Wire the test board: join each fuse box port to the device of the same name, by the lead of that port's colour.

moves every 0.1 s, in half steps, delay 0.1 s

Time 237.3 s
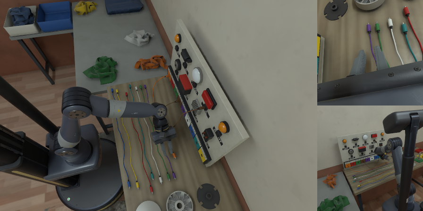C559 R523715310526571434407499463023e435634332

hold
hold
R498498499
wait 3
R497500501
hold
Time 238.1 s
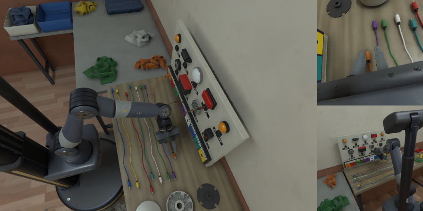C559 R527716311526571434407500463023e438636333

hold
hold
R513518498
R524538497
R522544498
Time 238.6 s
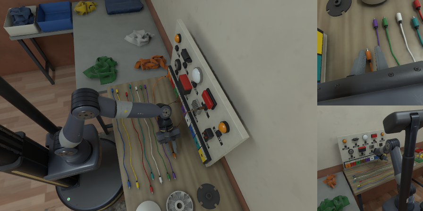C559 R527718311526571435407500463023e440637334

R512538500
R503530499
R499524497
R498512499
R498504499
